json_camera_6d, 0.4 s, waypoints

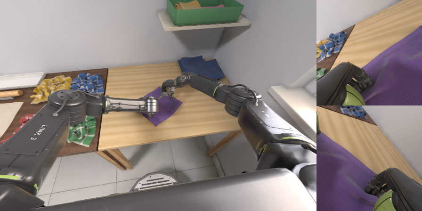R 55 -76 834, -7 61 79, -74 -57 37, 50, tips 15 5 125, 21 69 125, 4 72 125, -12 71 122, -28 65 109. L -84 31 758, 3 53 85, 66 62 -41, 58, tips 15 0 124, 21 -71 126, 4 -74 125, -12 -70 122, -27 -72 109. Base. Head -8 54. Camera 1429, 0 -59 -81
{"right": {"position": [0.055, -0.076, 0.834], "rotation": [-0.674, 0.556, -0.487, -0.736, -0.570, 0.367], "gripper": 0.050, "thumb": [0.015, 0.005, 0.125], "index": [0.021, 0.069, 0.125], "middle": [0.004, 0.072, 0.125], "ring": [-0.012, 0.071, 0.122], "little": [-0.028, 0.065, 0.109]}, "left": {"position": [-0.084, 0.031, 0.758], "rotation": [0.747, -0.575, 0.333, 0.664, 0.624, -0.412], "gripper": 0.058, "thumb": [0.015, 0.000, 0.124], "index": [0.021, -0.071, 0.126], "middle": [0.004, -0.074, 0.125], "ring": [-0.012, -0.070, 0.122], "little": [-0.027, -0.072, 0.109]}, "base": [0.000, 0.000, 0.000], "head": [-0.140, 0.942]}

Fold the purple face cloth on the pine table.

{"right": {"position": [0.056, -0.074, 0.836], "rotation": [-0.673, 0.557, -0.487, -0.736, -0.570, 0.366], "gripper": 0.043, "thumb": [0.015, 0.004, 0.125], "index": [0.021, 0.061, 0.125], "middle": [0.004, 0.064, 0.125], "ring": [-0.012, 0.062, 0.122], "little": [-0.028, 0.056, 0.109]}, "left": {"position": [-0.084, 0.034, 0.759], "rotation": [0.747, -0.574, 0.335, 0.664, 0.625, -0.411], "gripper": 0.049, "thumb": [0.015, -0.001, 0.124], "index": [0.021, -0.062, 0.125], "middle": [0.004, -0.067, 0.125], "ring": [-0.012, -0.062, 0.122], "little": [-0.027, -0.064, 0.109]}, "base": [0.000, 0.000, 0.000], "head": [-0.140, 0.942]}
